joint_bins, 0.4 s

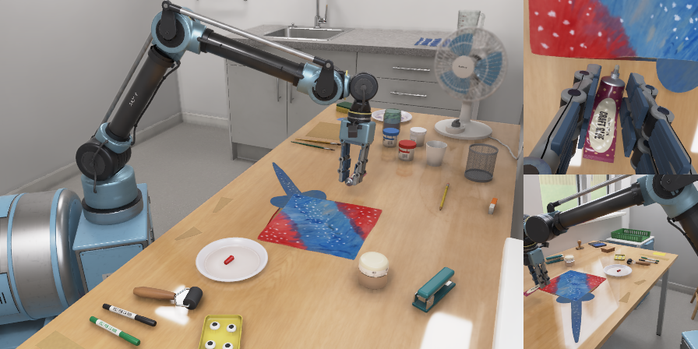R joints 25 37 109 -9 93 -68, 964 -374 78, -13 -12 -98, -67 74 0, 28. Camera 471 -1459 651, 19 88 -43, 97 -22 -3

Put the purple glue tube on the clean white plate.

129 126 127 128 128 127 59
